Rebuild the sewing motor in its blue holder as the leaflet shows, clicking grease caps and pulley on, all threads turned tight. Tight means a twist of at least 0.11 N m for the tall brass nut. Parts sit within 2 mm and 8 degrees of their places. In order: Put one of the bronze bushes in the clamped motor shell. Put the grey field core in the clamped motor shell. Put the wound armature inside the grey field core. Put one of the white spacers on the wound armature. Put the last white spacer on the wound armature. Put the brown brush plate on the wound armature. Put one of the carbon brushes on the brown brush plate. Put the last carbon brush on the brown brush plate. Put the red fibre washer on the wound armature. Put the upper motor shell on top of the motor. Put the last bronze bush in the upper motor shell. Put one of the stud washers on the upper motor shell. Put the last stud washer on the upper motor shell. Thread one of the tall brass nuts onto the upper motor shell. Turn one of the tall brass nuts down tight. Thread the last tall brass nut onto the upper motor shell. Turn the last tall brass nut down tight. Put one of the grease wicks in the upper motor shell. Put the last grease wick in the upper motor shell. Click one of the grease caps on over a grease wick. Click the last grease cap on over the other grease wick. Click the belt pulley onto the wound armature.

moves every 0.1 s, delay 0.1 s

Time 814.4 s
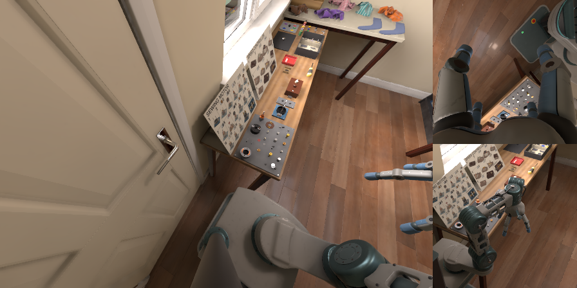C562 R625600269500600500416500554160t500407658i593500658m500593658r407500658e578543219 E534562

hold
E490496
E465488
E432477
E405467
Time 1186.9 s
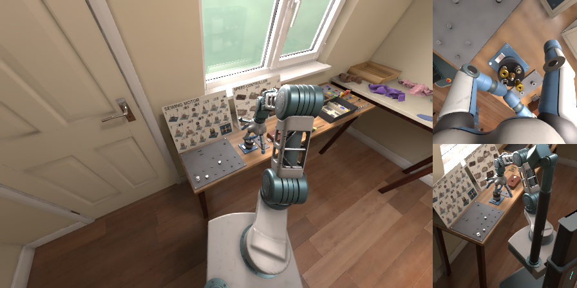C550 R550664400497600503589501546000t500492627i604500652m500509627r396500652e551557339 E499550

R501505499
R500506499
R500506500
R500506501
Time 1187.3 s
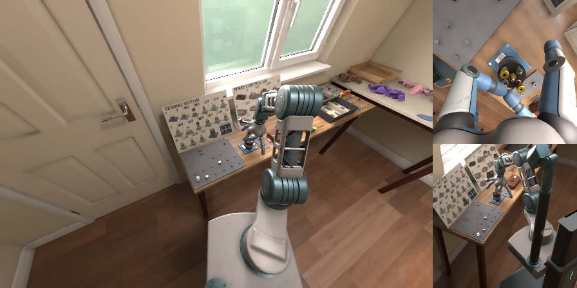C550 R550666399497600502589501546000t500492627i604500652m500509627r396500652e551557340 E499550

R500500500t500502498i499500500m500496497
Rt500503498i497500501r503500502
Ri496500502r505500502
Ri496500502r505500503
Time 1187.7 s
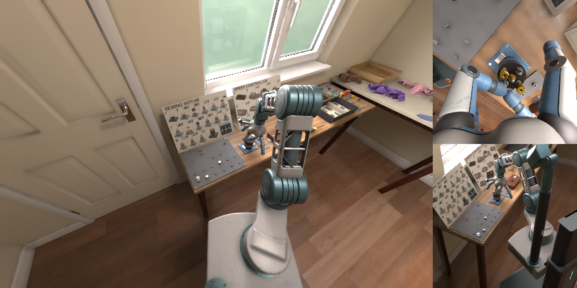C550 R550666399497600503589501546000t500492627i602500653m500509627r397500653e551558340 E499550

Ri496500502m500495496r504500502
hold
Ri498500501m500496496r502500501
R500501500t500502498i501500500m500497497r499500499
R500504500i503500499r497500498
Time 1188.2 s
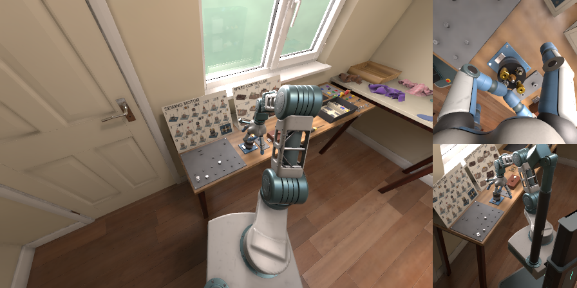C550 R550666399497600503589501546000t500492627i598500655m500509628r402500656e551558340 E499550

R500505500i504500498r495500498
R500505501i504500498r496500498
hold
R500502500
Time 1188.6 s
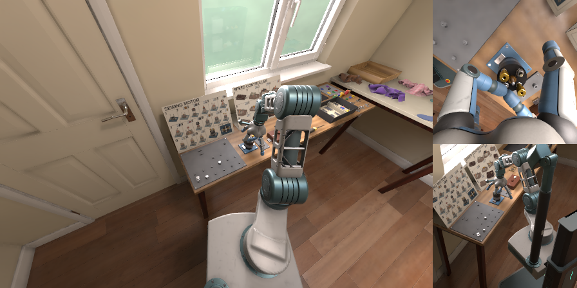C550 R550668399497600502589501546000t500492627i603500653m500509628r397500653e551558341 E499550

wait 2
Rr499500500
Rt500501500m500499499
Rt500499500m500501500r501500500
Rt500497500m500503500r501500500
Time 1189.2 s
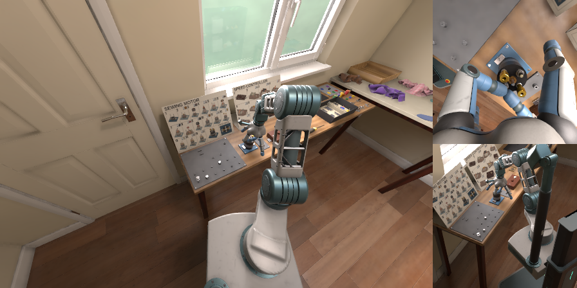C550 R550668399497600503589501546000t500492627i604500653m500509627r396500653e551558341 E499550

Rt500495500m500505500
Rt500494500i510500494m500506500r490500494
Rt500495500i514500490m500504500r487500492
Ri514500490r487500491
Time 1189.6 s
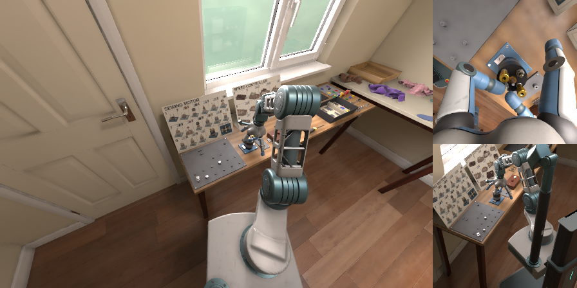C550 R550668399497600503589501546009t500486627i609500650m500514627r392500650e551558341 E499550

Ri511500491r489500492
Ri508500494r491500493
hold
Ri503500498r497500497
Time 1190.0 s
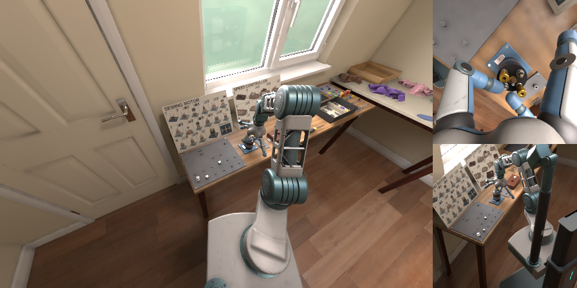C550 R550668399497600503589501546012t500484627i622500640m500515628r378500640e551558341 E499550

Rr498500498
R500499500
R498492499
R494481496
R480478488
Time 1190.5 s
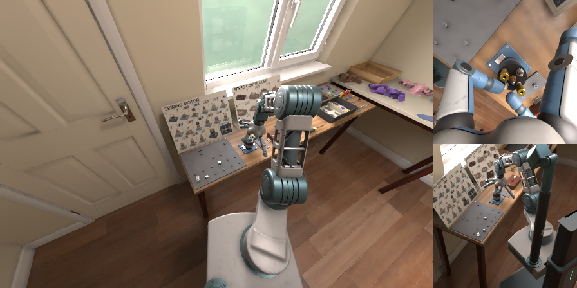C550 R549664399497600503589501546012t500484627i624500638m500515628r376500638e550557339 E499550

R463483478
R450490472499500499500
R445497469498500499500
R445502468
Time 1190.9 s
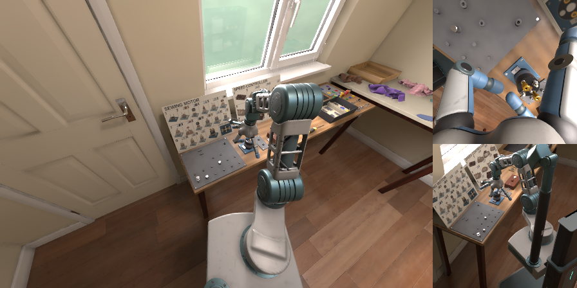C550 R533659390498600503589501546012t500484627i624500638m500515628r376500638e544552331 E499550

R445505468
R448510470499499499500
R453515472
R462519478
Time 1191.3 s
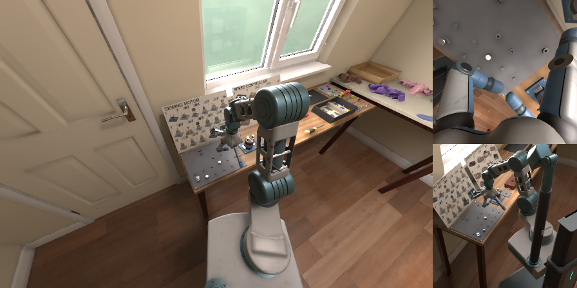C550 R511663376499600501588500547012t500484627i624500638m500515628r376500638e533550326 E499550

R473522484499500500500
R484521491
R493518496
R498511499
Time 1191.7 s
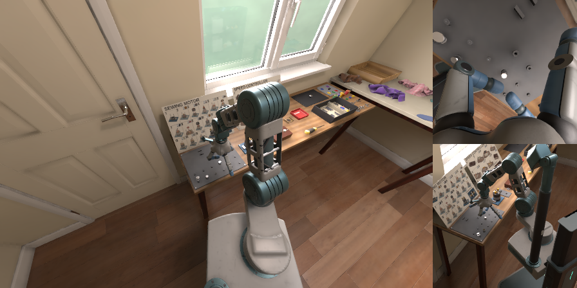C550 R500672370500600500588500547012t500484627i624500638m500515628r376500638e523551328 E499550

hold
R500500500
hold
hold
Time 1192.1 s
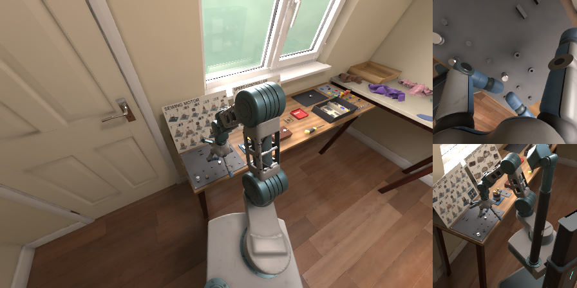C550 R500673370500600500588500547012t500484627i624500638m500515628r376500638e522552330 E499550

hold
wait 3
R500508500t500497500m500503500
R500516500
R499521501
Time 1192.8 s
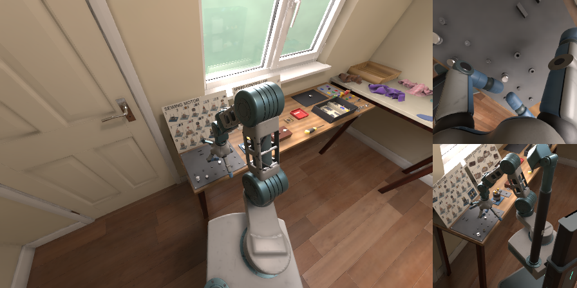C550 R500676370500600500588500547015t500483627i624500638m500517628r376500638e521553331 E499550

R499520500
R500516500
R501510500
R501505500
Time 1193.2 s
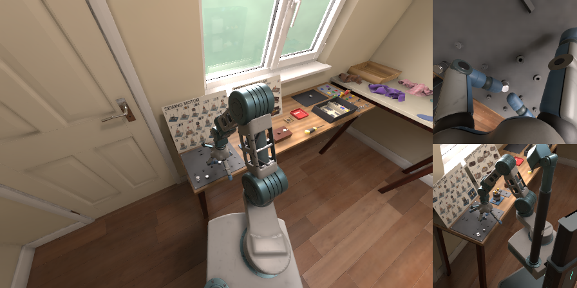C550 R500683370500600500588500547018t500481627i624500638m500518628r376500638e518556336 E499550

hold
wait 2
Rt500505500m500495500
hold
Rt500505500m500495500
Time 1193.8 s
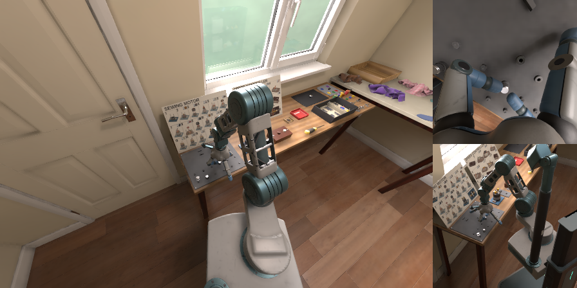C550 R500684370500600500588500547013t500484627i624500638m500516628r376500638e518557337 E499550

Rt500505500m500495500
Rt500505500m500495500
Rt500500499m500499498
R500501500t500501497i498500502m500496496r503500503
